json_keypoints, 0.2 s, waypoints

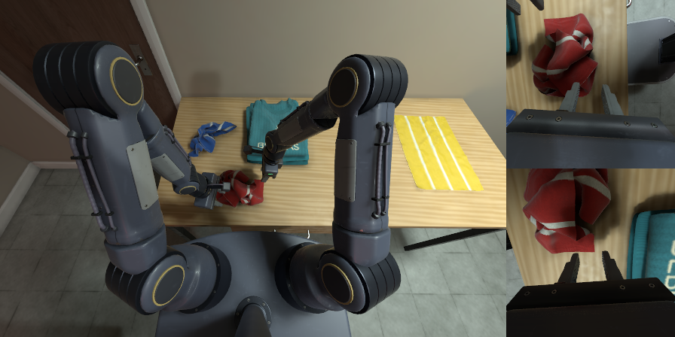R 424 -44 866, -1 17 -99, 100 -1 -1, 39. L 318 119 885, 12 -28 -95, -97 17 -18, 38. Base. Head 0 60. Camera 39 -1 1590, 49 0 -87, 0 -100 0
{"right": {"points": [425.3, -64.1, 984.0, 394.8, -43.6, 866.1, 453.7, -44.2, 865.4]}, "left": {"points": [302.7, 152.9, 998.8, 289.7, 123.7, 879.6, 345.6, 113.7, 889.9]}, "base": [0.0, 0.0, 0.000], "head": [-0.002, 1.052]}

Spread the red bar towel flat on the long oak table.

{"right": {"points": [426.7, -60.2, 980.2, 396.2, -41.7, 861.9, 455.1, -42.4, 861.3]}, "left": {"points": [298.0, 173.3, 997.1, 293.4, 140.6, 878.1, 347.0, 126.3, 894.0]}, "base": [0.0, 0.2, 0.000], "head": [0.000, 1.052]}
